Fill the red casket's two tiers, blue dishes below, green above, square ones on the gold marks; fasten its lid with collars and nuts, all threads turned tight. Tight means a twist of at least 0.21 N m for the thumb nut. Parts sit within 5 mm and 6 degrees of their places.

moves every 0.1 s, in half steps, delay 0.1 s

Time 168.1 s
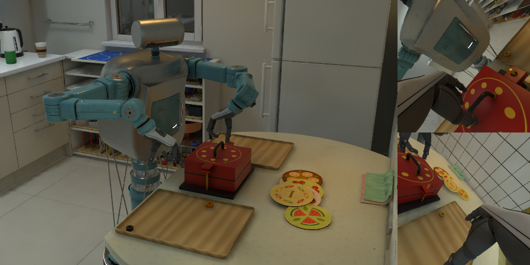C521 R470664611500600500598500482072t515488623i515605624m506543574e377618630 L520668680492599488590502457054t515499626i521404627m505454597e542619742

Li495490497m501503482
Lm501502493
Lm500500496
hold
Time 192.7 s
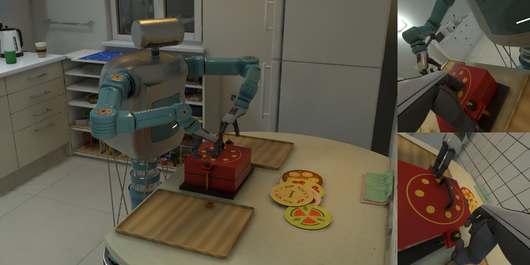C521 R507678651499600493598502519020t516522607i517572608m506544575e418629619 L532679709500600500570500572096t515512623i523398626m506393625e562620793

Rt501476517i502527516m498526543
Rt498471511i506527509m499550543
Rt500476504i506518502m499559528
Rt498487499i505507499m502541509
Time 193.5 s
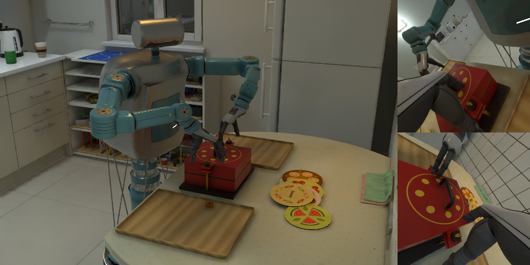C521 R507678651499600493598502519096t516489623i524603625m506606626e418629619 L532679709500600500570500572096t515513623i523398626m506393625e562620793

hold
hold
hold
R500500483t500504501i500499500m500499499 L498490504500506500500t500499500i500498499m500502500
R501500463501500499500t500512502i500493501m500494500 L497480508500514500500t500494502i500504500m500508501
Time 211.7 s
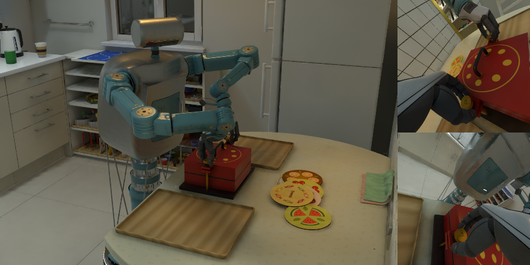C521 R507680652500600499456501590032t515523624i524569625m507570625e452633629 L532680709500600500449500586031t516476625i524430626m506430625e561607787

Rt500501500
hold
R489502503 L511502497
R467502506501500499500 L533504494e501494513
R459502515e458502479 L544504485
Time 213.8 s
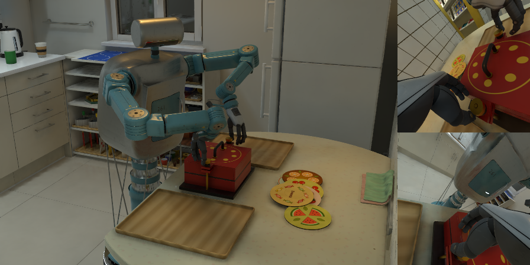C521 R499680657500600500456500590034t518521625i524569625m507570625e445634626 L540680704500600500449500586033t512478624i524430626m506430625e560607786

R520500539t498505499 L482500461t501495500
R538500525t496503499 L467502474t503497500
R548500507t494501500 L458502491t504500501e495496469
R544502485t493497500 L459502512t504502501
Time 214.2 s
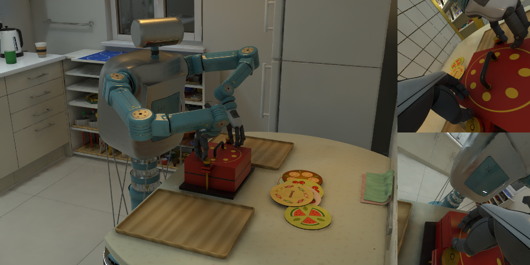C521 R504680662500600500456500590025t519530623i524569625m507570625e449634628 L536680699500600500449500586027t512472624i524430626m506430625e560607780

R530502465t494494501 L468502530t503504501
R511502456t497492501 L488500542t502504501
R491500456t500492501 L507500545t499506501
R484500466t502495501 L515500536t498505500
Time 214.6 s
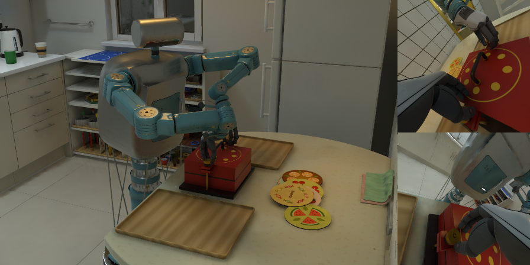C521 R509680656500600500456500590030t511525624i524569625m507570625e454634630 L531680705500600500449500586029t519474625i524430626m506430625e560607780

R491500476t504497501 L511500523t495504500
R500500489t503500500 L501500510t496501499
Rt502502500 Lt498499500
Rt502503500
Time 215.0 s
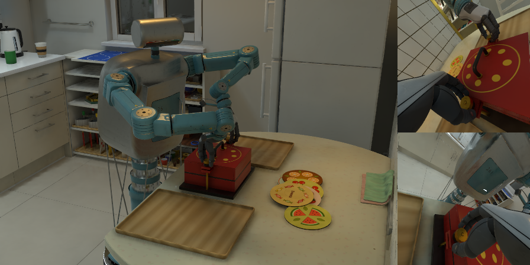C521 R507680651500600500456500590033t514521625i524569625m507570625e452633629 L532680709500600500449500586033t515478624i524430626m506430625e560607786

R500500500 Lt500498500
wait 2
Rt500506500i500495500m500495500 Lt500494500i500506500m500505500
hold
Rm500495500 Lt500499500i500506500m500505500
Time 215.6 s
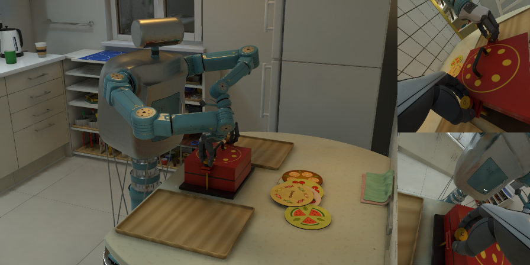C521 R507680651500600500456500590029t515524625i524569625m507569625e452633629 L532680709500600500449500586030t515476625i524431626m506431625e560607786

Rt500500499m500499500 Li500506500m500505500
Rt501515495i499494498m499494497 Lt501492498i500504499m500503499
Rt503530489i498486495m499487494 Lt502475492i499510496m499509496
Rt504540482i497481493m499482491 Lt504462485i497516494m499514493
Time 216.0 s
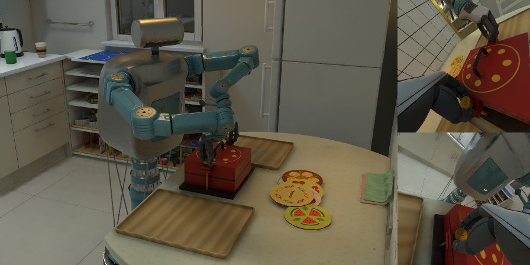C521 R507680651500600500456500590024t515527624i524565625m506566625e452633629 L532680709500600500449500586024t515475625i524437626m507436626e560607786

Rt504538483 L501500501t505459482i497518493m499517492
Rm499482492
Lt503462483i497519493
Rt502533485i498484494m500484493 Lm499518492
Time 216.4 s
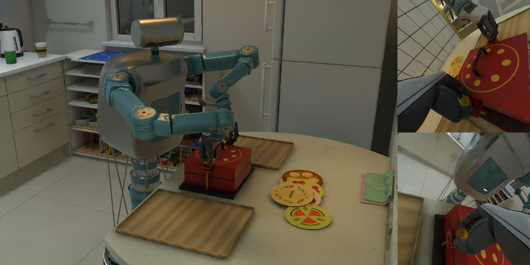C521 R507680651500600500456500590019t516530624i523564625m505565624e452633629 L532680709500600500449500586019t518471624i524438625m506436625e560607786

Rt503536483i498482493m500482492 Lt501463483
hold
R501500501500504500500t501530488i498486495m499485494 L503500500499504499500
R501500501500524500500t501529488m500486494e480496488 L504500502499524499500
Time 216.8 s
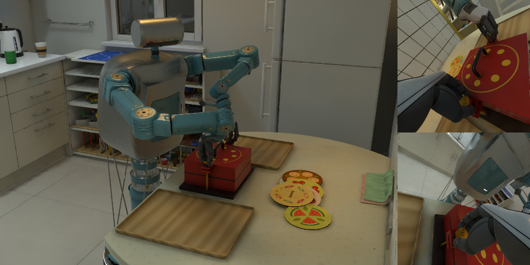C521 R507680651500600500457500590019t516530624i525564625m505565625e452633629 L532680709500600500450500586018t518471624i524438625m505437625e560607786

R501500501500548500500t502533486i497484495m500484493 L504500502500548500500e498484532
R501500501500560500500t503536483i497483494m500482492 L504500502501560499500t500463482
R501500501500562500500t502530487i497486495m500485493 L503500503500564500500
R501500501500562500500t501526490i497489496m500487495 L503500503500564500500
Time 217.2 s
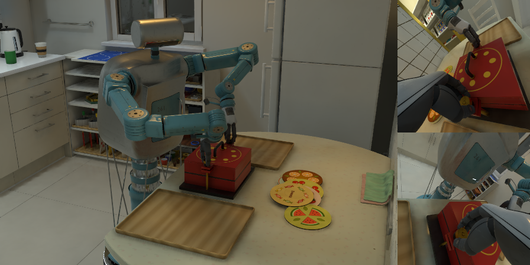C521 R507680651500600499494501600019t515530624i525563625m507565625e442634625 L531680709500600500486500599018t518470624i524438625m504436625e560604793

R501500501501562499500m499487495 L504500502500562500500t499464483i497519492e494470508
R501500501501558499500t502528489i497488496m498486494 L504500502500558500500e494472497
R501500501500554500500t503532487i498486495m498484493 L506500500499556499500e499494496
R501500501500556500500t504535484i498484494m499482492 L506500500499556499500t497464483m501518491e508538509
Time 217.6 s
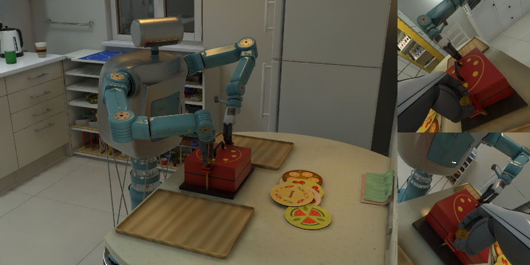C521 R506680652500600500536500593020t514530624i524563625m506565625e431634622 L532680710501600500528500596018t518470624i524437625m504436625e559599793

R504500502501558499500t505537483i498483493 L506500500499560501500
R504500502501560499500i497484494m500481491 L506500500499564501500
R503500500500562500500 L506500500500564500500
R503500500500564500500 L506500500500564500500
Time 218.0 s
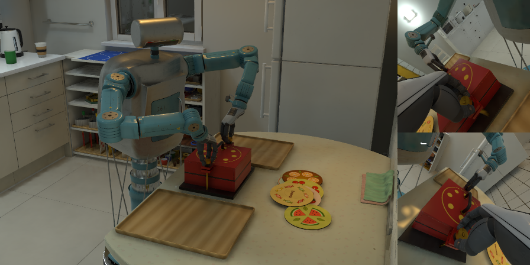C521 R506680652500600500572500570019t511530624i525561624m508566625e421633620 L532680710500600500565500576018t519470624i524437625m506436625e561611793

R503498500500564500500 L504500502500564500500t495464483
R504498499500552500500t511537483i497486495e480488497 L504500502500554500500
R506498497499536499500 L504498499500538500500t492465483
R504498496499526499500t514537483m496480491 L504498499500528500500
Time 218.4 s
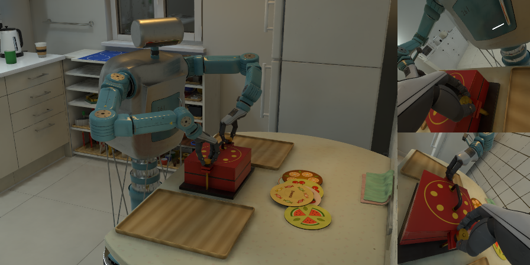C521 R506680652500600500591500541018t509530623i524560624m509566625e417632620 L532680710500600500587500549017t520469624i524438625m505435625e561616788

R503498497500522500500 L504498499499524499500
R503498497500522500500 L503498497499524499500t491466484
R504500496500522500500 L503498497500522500500
R504500496497522500500 L503498497500522500500e498498480
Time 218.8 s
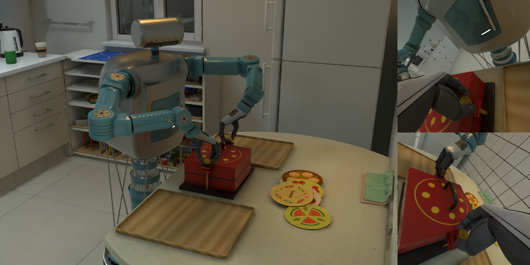C521 R507680653500600501597499525018t513530624i524560624m505566625e416631620 L532680710499600500594501533017t520469624i524438625m505435625e561618784

R504498496497522500500 L503498497500524500500
R500500500500500500500 L500500500500500500500t489466484i497518493
Rt510537482 L500500500500490500500
R501500499
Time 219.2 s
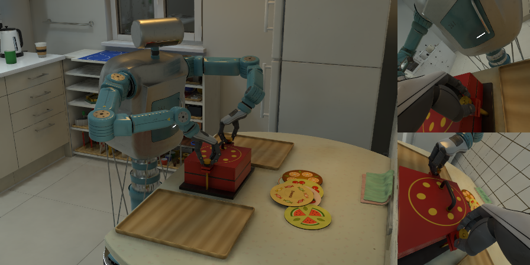C521 R507680653501600501598499521018t514530624i524560624m505566625e416632620 L532680710499600500595501531016t518469624i525440625m505435625e561618783

Lt490466483i496515494m501521490
hold
Lt494468486i496513495m500519491
R501500499499516501500 Lt496485495i499505498m498510496
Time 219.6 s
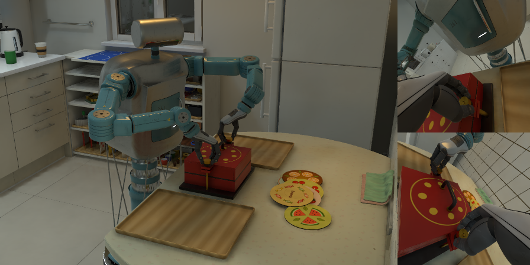C521 R507680653500600500598499521018t516530624i524560624m505566625e416632620 L532681711499600501595501531015t514469624i523444624m509434625e561618784

R503502500499536501500 Lt504501500i502497501m497501500
R504500499499536501500 Lt504502500i502496501m499500500
R503500497 Lt503502500i501496501m499500500
L503500494t501502500i500496500m499499499
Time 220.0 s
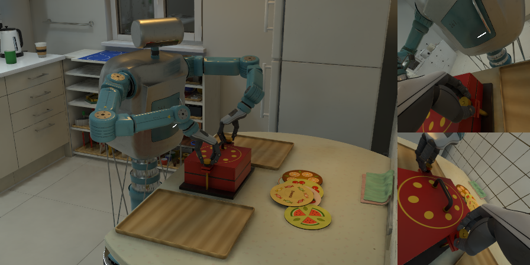C521 R507680653500600500600500503018t515530624i524560624m505566625e417633620 L532680710499600500595501530021t519472624i525439625m507432626e561618783

Lt500503500i500495500m499497499
Lt497506500i500492500m499495499
Lt496506500i499491500
Lt497503500i498494500m500499500
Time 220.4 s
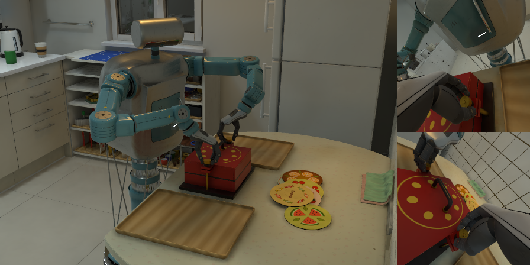C521 R507680653500600500600500503018t515530624i524560624m505566625e417633620 L532680710499600500595501530030t518475624i525433625m506428625e561618783

Lt498500500i499498500m501503500
Li499501500m501503500
hold
Rt507532487i497488495m500481492 Lt500502500i500498500m500498500
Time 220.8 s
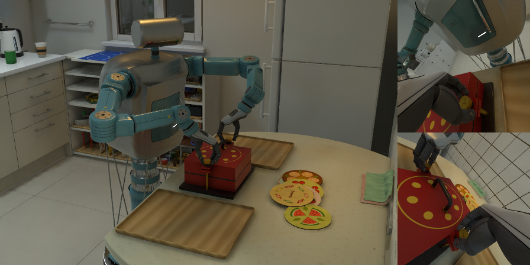C521 R507680653500600500600500503018t515530624i524560624m505566625e417633620 L532680710499600500595501530032t515477624i524430625m506430625e561618783

Rt503516495i498494498m500491497 Lt500508500i500492500m500492500
Rt500499500i501500500m499500500 Lt500513500i500487500m500486500
Ri501501500m500501500 Lt500517500i500484500m500483500
Rt501499500i501502500m500502500
R499500499500502500500t501499500i500503500m500502500
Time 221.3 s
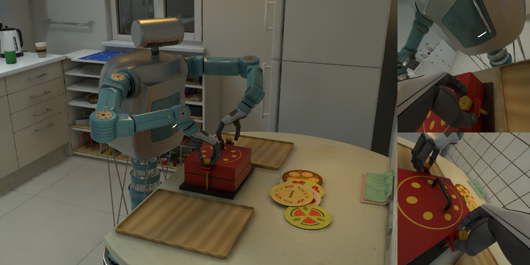C521 R507680653500600500600500502022t515527624i525561625m505567625e417633620 L532680710499600500595501530061t515491624i524415625m507415625e561618783

Rt500498500i500504500m500504500
R500502500t500490500i500512501m500509500
Rt500486500i499516501m501514500
Rt500483500i499519501m501517500
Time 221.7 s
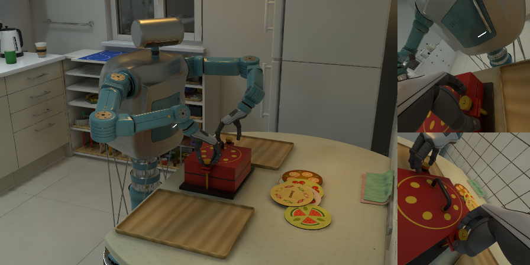C521 R507680653500600500600500502030t515524624i525566625m505571625e417633620 L532680710499600500595501530069t515496624i524411625m506411625e561618783

R500500500t500485500i499516500m501516500
Ri500511500m500509500
Rm500503500
Rm500499500
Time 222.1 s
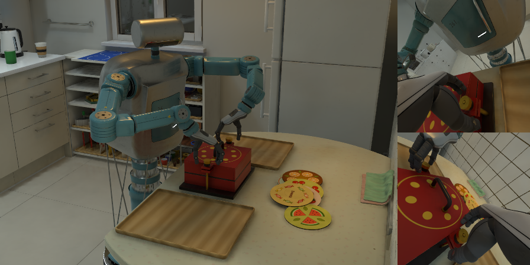C521 R507681653500600500600500502069t515506624i524588626m506590625e417633620 L532680710499600500595501530070t515496624i524411625m506411625e561618783

hold
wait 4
R500490500 L500490500
R500476500 L500476500
R493450498500498500500 L500450506
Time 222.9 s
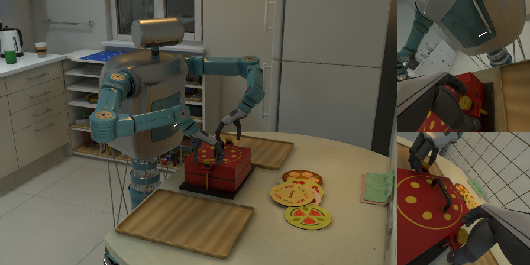C521 R507679653500600500600500502070t515504624i524589626m506589625e417632620 L532679710499600500595501530070t515496624i524411625m506411625e561617783

R486424497500494500500 L497426514
R459418492500482500500 L492420541e500458544
R429430490500468500500 L487430570e498458574
R413444487500460500500 L484444587
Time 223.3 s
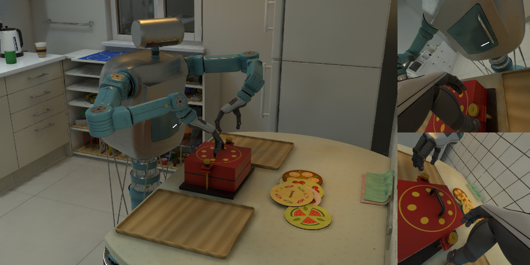C521 R503666652500600500600500508070t515504624i524589626m506589625e413627619 L532667714500600500595500530070t515496624i524411625m506411625e561611788

R413454487501460501500 L484454587
R425464486501466501500 L487464576
R439470489501472501500 L492472561
R456478492501480501500 L493480542
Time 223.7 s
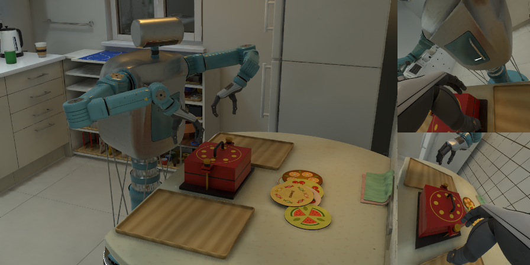C521 R484655649500600500593500536070t515504624i524589626m506589625e392620623 L528655733500600499595500530070t515496624i524411625m506411625e559607809

R473488495501488501500 L495488527
R486496497499494501500 L498494513
hold
R500500500
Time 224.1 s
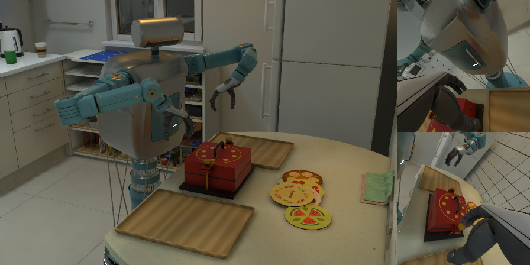C521 R479653648500600500590500543070t515504624i524589626m506589625e389619624 L527653738499600500595501530070t515496624i524411625m506411625e558607812

hold
L500500500
hold
hold
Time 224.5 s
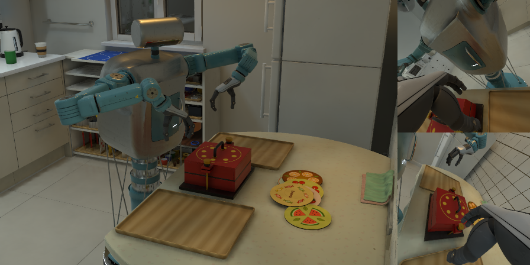C521 R479653648500600499590500543070t515504624i524589626m506589625e390619624 L527653738499600500595501530070t515496624i524411625m506411625e558607812

hold
hold
hold
hold
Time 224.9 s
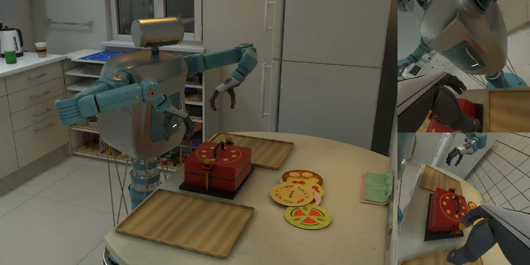C521 R479653648500600499590500543070t515504624i524589626m506589625e390619624 L527653738499600500595501530070t515496624i524411625m506411625e558607812

hold
hold
hold
hold
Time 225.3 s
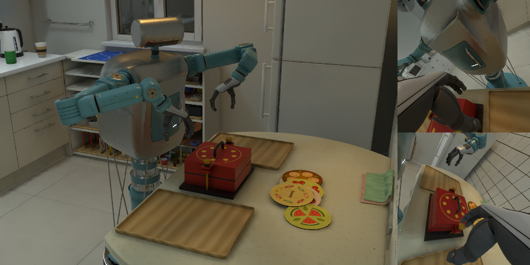C521 R479653648500600499590500543070t515504624i524589626m506589625e390619624 L527653738499600500595501530070t515496624i524411625m506411625e558607812

done
